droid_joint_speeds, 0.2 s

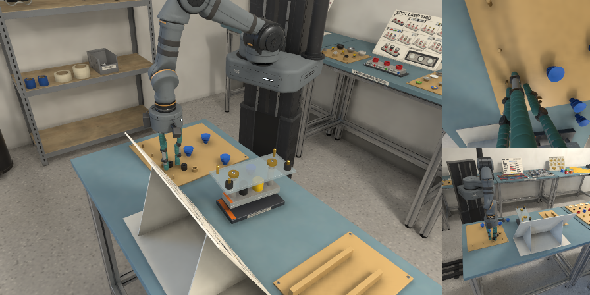R joints -36 62 54 113 -5 15 45, 492 -60 18, 0 0 -100, -96 -27 0, 35. Torso joints 869. Base. Camera 1168 622 678, -69 -48 -54, -58 81 2

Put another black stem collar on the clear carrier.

[0.01, -0.01, 0.04, -0.02, 0.00, -0.01, 0.01, 0.73, 0.000, 0.000, 0.000, 0.00]
